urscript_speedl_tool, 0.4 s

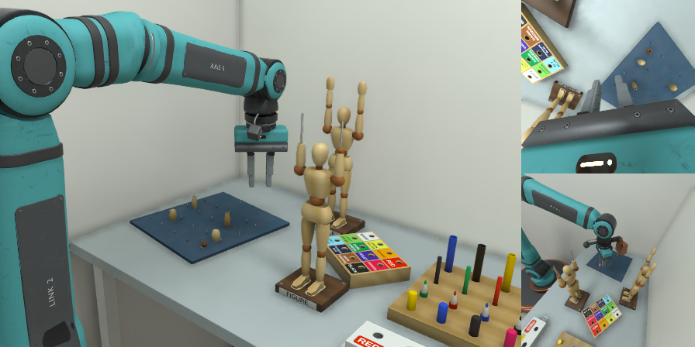R 5 410 1070, 0 100 -1, -100 0 -7, 26. Camera 577, 1 34 94, 100 -2 0

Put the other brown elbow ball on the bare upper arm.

speedl(in_tool([-0.002, 0.189, 0.143, 0.00, 0.00, 0.00]), a=5)
rq_move(195)
